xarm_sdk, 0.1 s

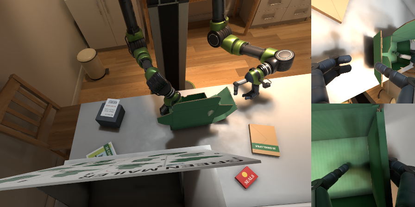R 536 -31 17, 34 -4 -94, 8 -99 7, 63, tips 0 -41 139, 12 39 140, -12 39 140. L 496 306 93, 36 -49 -79, -3 -85 52, 47, tips 0 33 129, 12 -32 130, -12 -31 130. Base. Camera 965 -42 806, -55 -9 -83, 3 99 -12
right.set_servo_cartesian([535.7, -31.1, 17.0, 175.9, -19.6, 6.0])
right.set_gripper_position(422)
right.move_thumb(0.0, -40.7, 139.0)
right.move_index(11.5, 39.1, 139.7)
right.move_middle(-11.5, 38.9, 140.1)
left.set_servo_cartesian([496.5, 305.7, 92.7, 146.8, -19.0, 9.7])
left.set_gripper_position(319)
left.move_thumb(0.0, 32.7, 129.5)
left.move_index(11.5, -32.0, 130.1)
left.move_middle(-11.5, -31.5, 130.2)
base.move(0.0, 0.0, 0.0)

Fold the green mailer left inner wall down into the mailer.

right.set_servo_cartesian([534.6, -33.0, 5.5, 173.9, -19.0, 6.5])
right.set_gripper_position(458)
right.move_thumb(0.0, -46.0, 140.9)
right.move_index(11.5, 39.1, 139.8)
right.move_middle(-11.5, 39.6, 140.2)
left.set_servo_cartesian([499.7, 306.1, 66.2, 147.3, -19.9, 8.0])
left.set_gripper_position(318)
left.move_thumb(0.0, 32.8, 129.4)
left.move_index(11.5, -31.6, 130.1)
left.move_middle(-11.5, -31.7, 130.2)
base.move(0.0, -0.1, 0.0)
